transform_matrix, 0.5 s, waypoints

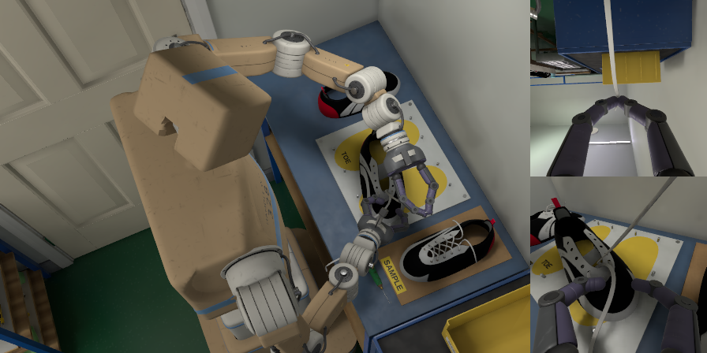R 413 -36 44, 69 55 -47, 57 -81 -12, 34, tips 0 -26 130, 0 25 131. L 415 -166 311, -1 -95 -30, 100 -1 0, 0, tips 0 5 147, 0 -7 147. Base. Camera 51 -580 1660, 5 43 -90, 92 -37 -12
right matrix: 0.445 0.570 0.691 0.413 0.183 -0.813 0.552 -0.036 0.876 -0.119 -0.467 0.044; gripper: 0.034; thumb: 0.000 -0.026 0.130; index: 0.000 0.025 0.131
left matrix: 0.006 1.000 -0.007 0.415 0.301 -0.008 -0.954 -0.166 -0.954 0.004 -0.301 0.311; gripper: 0.000; thumb: 0.000 0.005 0.147; index: 0.000 -0.007 0.147
base: 0.000 0.000 0.000

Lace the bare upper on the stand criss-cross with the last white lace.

right matrix: 0.446 0.570 0.691 0.412 0.186 -0.813 0.551 -0.035 0.876 -0.117 -0.469 0.042; thumb: 0.000 -0.026 0.131
left matrix: 0.006 1.000 -0.007 0.414 0.301 -0.008 -0.954 -0.172 -0.954 0.004 -0.301 0.320; thumb: 0.000 -0.008 0.141; index: 0.000 0.012 0.138
